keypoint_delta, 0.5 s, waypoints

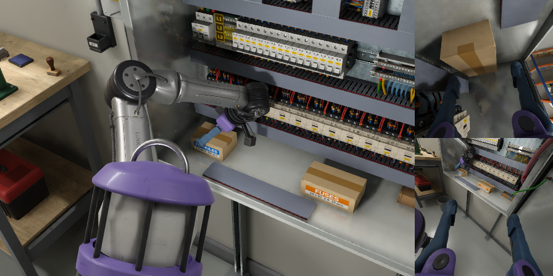R 257 685 282, -5 24 97, 100 3 4, 100. L -42 810 998, -54 74 39, -56 3 -83, 100. Camera 889, -5 64 77, 100 7 0

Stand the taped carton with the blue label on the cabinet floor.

R500500500 L483549524500499501501499501
